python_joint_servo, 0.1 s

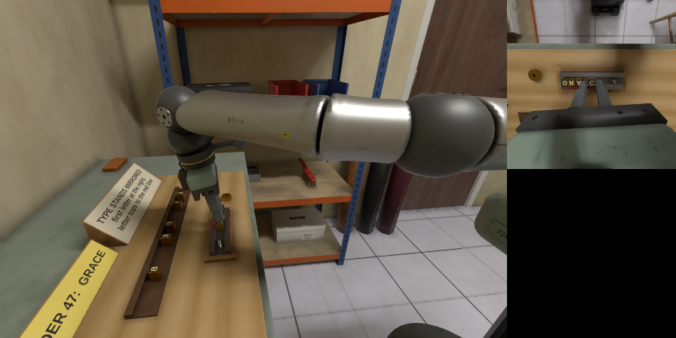R joints -11 86 -86 44 -103 -100 141, 695 -136 76, -20 -1 -98, -9 100 1, 18. Torso joints 531. Camera 653 271 376, -8 -89 -44, -99 10 -2
arm.servo_j([-0.188, 1.492, -1.500, 0.777, -1.796, -1.744, 2.453])
arm.gripper.move(0.018)
torso.move(0.531)

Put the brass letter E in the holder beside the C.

arm.servo_j([-0.225, 1.475, -1.499, 0.826, -1.809, -1.686, 2.129])
arm.gripper.move(0.021)
